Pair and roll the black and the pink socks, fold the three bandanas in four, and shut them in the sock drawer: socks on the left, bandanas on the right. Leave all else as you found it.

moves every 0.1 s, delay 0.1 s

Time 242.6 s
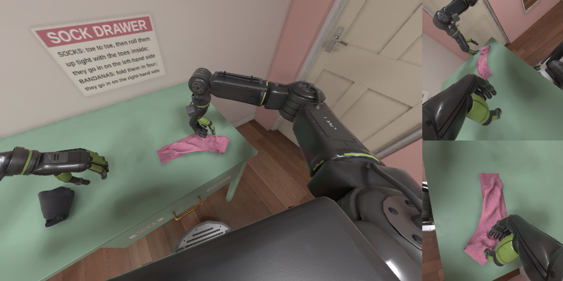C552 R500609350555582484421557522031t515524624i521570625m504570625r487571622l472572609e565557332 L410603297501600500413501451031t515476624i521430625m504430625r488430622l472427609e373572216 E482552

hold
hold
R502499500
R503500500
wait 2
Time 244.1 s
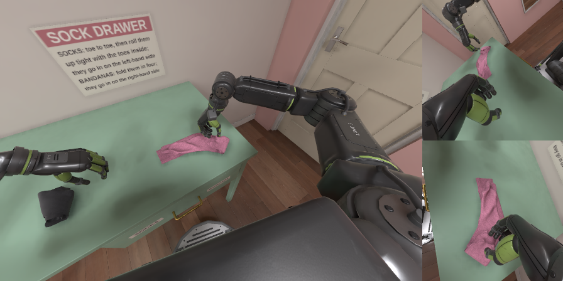C552 R506609348535593490412537529029t515526624i521569625m504570625r487570622l472572609e585559326 L410603297501600500413501451031t515476624i521430625m504430625r488430622l472427609e373572216 E482552

R514500495504503515500i500499500m500499500
R514501495504503515500
R514504495505502515500
R515508494505501515500
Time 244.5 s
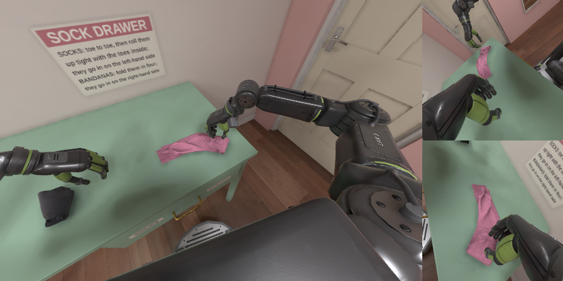C552 R511610346511599496407511535027t515526624i521568625m504569625r487569622l472571609e600562316 L410603297501600500413501451031t515476624i521430625m504430625r488430622l472427609e373572217 E482552

R516513493505500514500
R515518494505500514500i500501500
R511524496503500510500
R506526498502500506500
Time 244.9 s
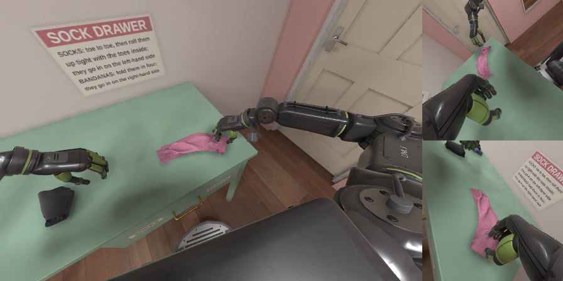C552 R516615344489599505407488535027t515526624i521568625m504568625r487569622l472571609e613563304 L410603297501600500413501451031t515476624i521430625m504430625r488430622l472427609e373572217 E482552

R501521499
R500514499
R500507499
hold
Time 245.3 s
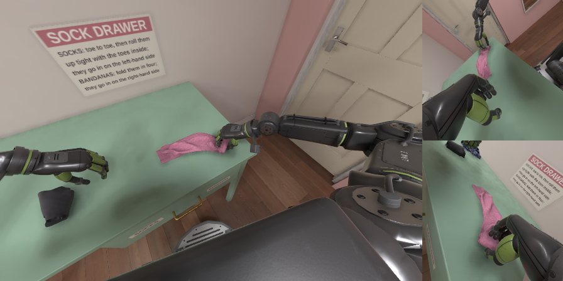C552 R518624344484598506408482535028t515526624i521569625m504568625r487569622l472571609e614565301 L410603297501600500413501451031t515476624i521430625m504430625r488430622l472427609e373572217 E482552

hold
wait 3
R499498499
hold
hold
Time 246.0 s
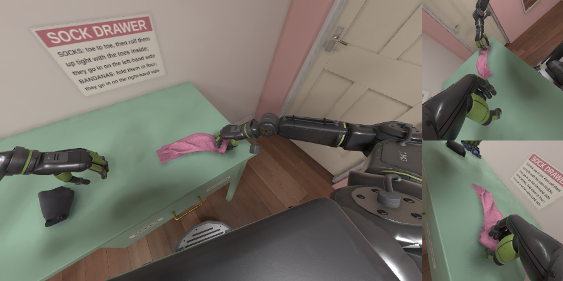C552 R517625344484598506408483535028t515526624i521569625m504568625r487569622l472571609e614565301 L410603297501600500413501451031t515476624i521430625m504430625r488430622l472427609e373572217 E482552

hold
R500500500
R500501500
R500502499
R500502499
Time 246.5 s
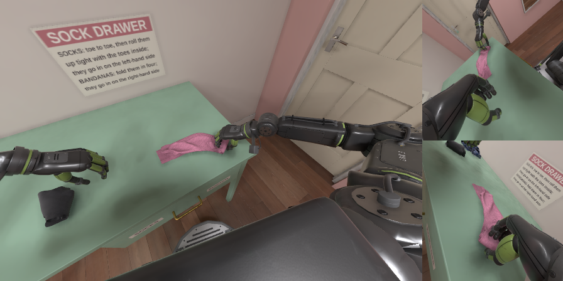C552 R517626344484598506408483535028t515526624i521569625m504568625r487569622l472571609e613566302 L410603297501600500413501451031t515476624i521430625m504430625r488430622l472427609e373572217 E482552

R500502499
R500502499
R500502500
Ri500499500
Rm500501501
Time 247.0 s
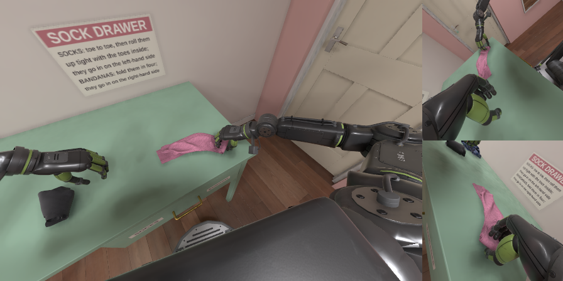C552 R517626345484598507408483535028t515526624i521568625m504568625r487569622l472571609e613566302 L410603297501600500413501451031t515476624i521430625m504430625r488430622l472427609e373572217 E482552

Rt500499501
hold
Ri501500501m500502501
Rt500501500m499500500r500495500l500495500
Rt500507498i500497499m500498499r500493500l500493500
R499502500t501514497i499493498m500495499l500493500
Rt502524492i499488496m501493498
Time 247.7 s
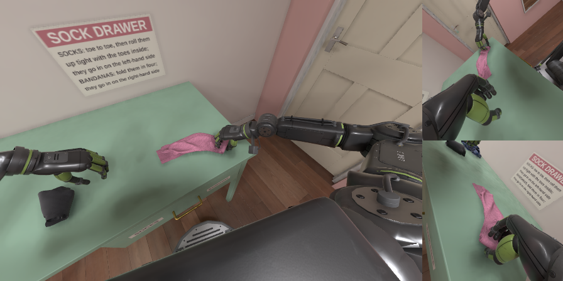C552 R517626345484598507408483535023t515529624i521566625m504567625r487564622l472566609e613566302 L410603297501600500413501451031t515476624i521430625m504430625r488430622l472427609e373572217 E482552

R499501500t503528488i499484495m500491497
Rt503523490i500486496m500492498r500498500l500498500
R500502499t502517492i500487496m500493498r500498500
R500502499m500493498r500497500l500498500
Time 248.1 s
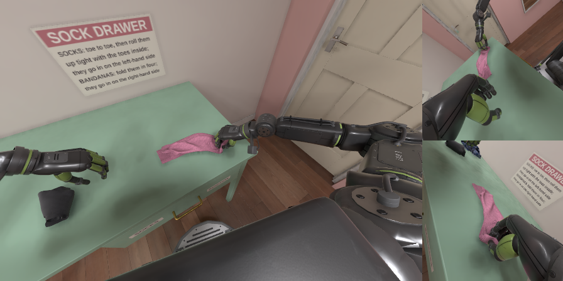C552 R516626345484598507408482535002t516544620i521561624m504561624r487561622l472563609e613567302 L410603297501600500413501451031t515476624i521430625m504430625r488430622l472427609e373572217 E482552

R500502500t503518492i499485495m500492498r500497500l500497500
R499502500t503518491r500497500
Rt503519491i499484495m501492498l500497500
R500503500t503520490i499484494m501492497r500498500
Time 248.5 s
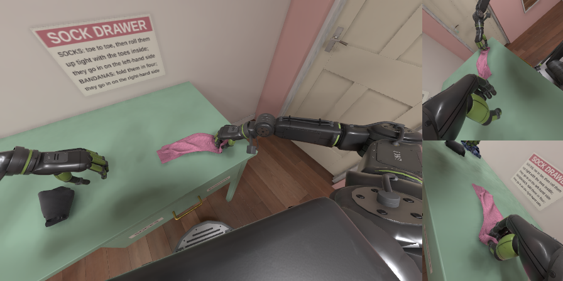C552 R515626345483598507408482535001t516544620i521560625m504559624r487558622l472560609e612567303 L410603297501600500413501451031t515476624i521430625m504430625r488430622l472427609e373572217 E482552

R500503500i499483494r500498500l501498500
R500502499t503521490m500492497r500498500
R500502499
Rm500491497r500498500l500499500
Rt503522489i499482493l500499500
hold
Rr500498499l500499500
R501502500499501499500
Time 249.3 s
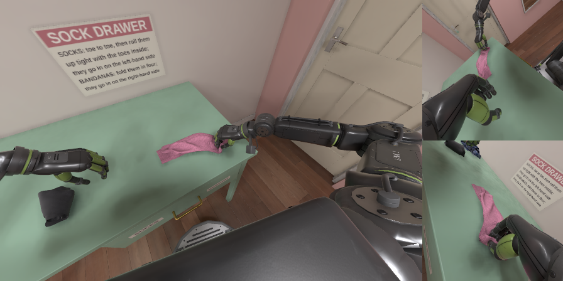C552 R515626345483598507408482534000t515544621i519560625m503558625r487555622l473556609e612567303 L410603297501600500413501451031t515476624i521430625m504430625r488430622l472427609e373572217 E482552

R499500500498500497500
R498496501497500494500
R495490502496500489500t504523489
R493486502495499486500
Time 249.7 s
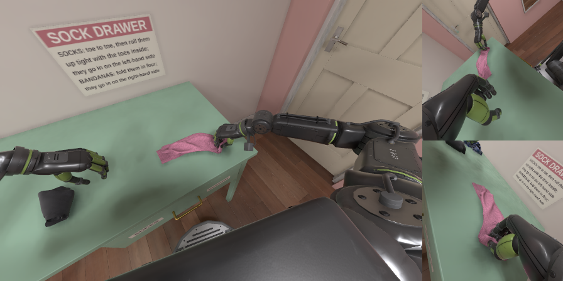C552 R515625345490599504407489535000t515544621i519560625m503558625r487554621l473556609e610567305 L410603297500600500413501451031t515476624i521430625m504430625r488430622l472427609e373572217 E482552

R491484503494498485500i501481493m501490496l500499500
R490484503494498484500t504523488r500499500
R488485503495498484500t503524488
R487486503496498484500i498480492r500498500l500499500
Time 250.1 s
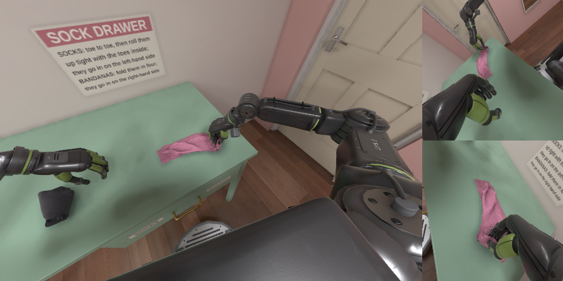C552 R511619346513599495407514533000t517544622i522560626m504558625r487553621l473555609e600566315 L410603297500600500413501451031t515476624i521430625m504430625r488430622l472427609e373572217 E482552

R487487504495498485500m501490496
R487489504495497485500l500499500
R488492503496496485500m501489496
R488495503496496484500t504525487
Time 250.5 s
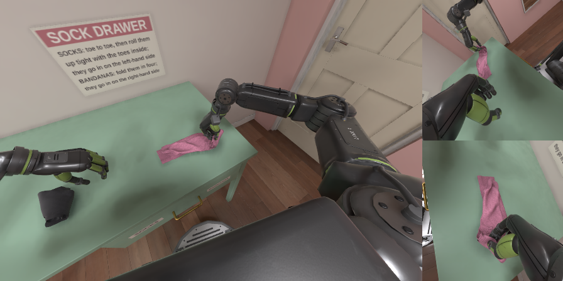C552 R506614348536593488411537527000t515544622i518559626m504557625r487552621l472554609e585563325 L410603297501600500413501451031t515476624i521430625m504430625r488430622l472427609e373572217 E482552

R488497502496497484500
R488499502496497485500r500499500l500499500
R488501502497496485500
R488504502497496485500t504526486
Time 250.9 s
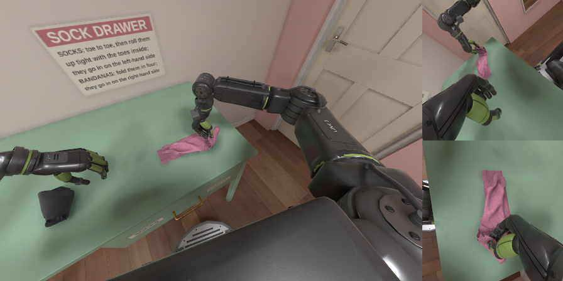C552 R502613349557581485422559520000t515543622i518559626m504557626r487551621l472553609e567560331 L410603297501600500413501451031t515476624i521430625m504430625r488430622l472427609e373572216 E482552

R488509502497496485500i502480492
R488515501497495485500
R488517501498495485500
R489516501498496486500
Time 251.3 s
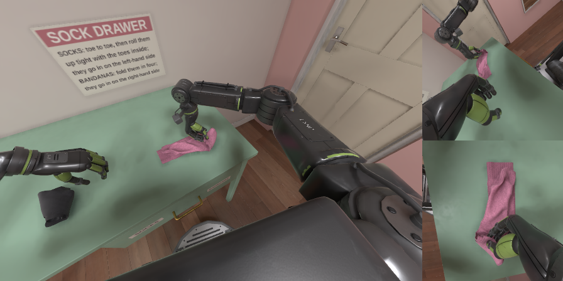C552 R497617350575564485437576511000t518543622i524558626m504556626r487551621l472553609e549560332 L410603296501600500413501451031t515476624i521430625m504430625r488430622l472427609e373572216 E482552

R492512500498497490500
R496507499499497494500m500492496
R500502499500498497500
R501500500t501526486
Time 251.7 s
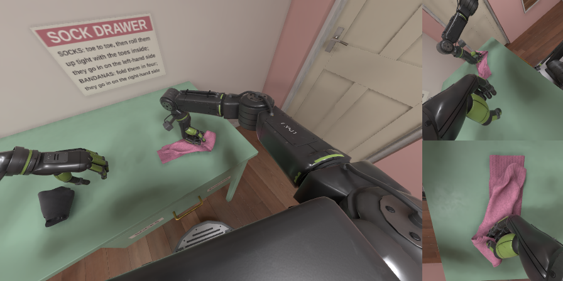C552 R494621351584553487447585507000t518544622i525558626m504554625r487551621l472553609e535563329 L410603296501600500413501451031t515476624i521430625m504430625r488430622l472427609e374572216 E482552

hold
Rr500499500l500499500
Ri495480492
R501499499501500503500
R501498499501500507500t501526487i496480492
